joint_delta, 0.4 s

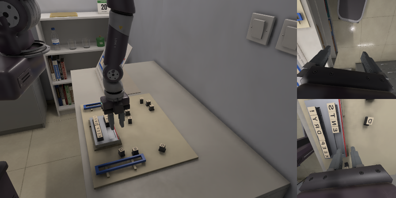R joints 87 43 43 106 -2 -12 75, 76 -436 893, 1 0 -100, 35 -94 0, 28. L joints -35 20 42 93 0 24 35, 350 -17 1031, 0 0 -100, 0 100 0, 94. Torso joints 873. Base. Camera -559 -495 1381, 86 -8 -51, -9 -100 2

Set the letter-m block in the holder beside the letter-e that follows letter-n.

R644539445406504612379500 L500500500500499500500500 B500500500
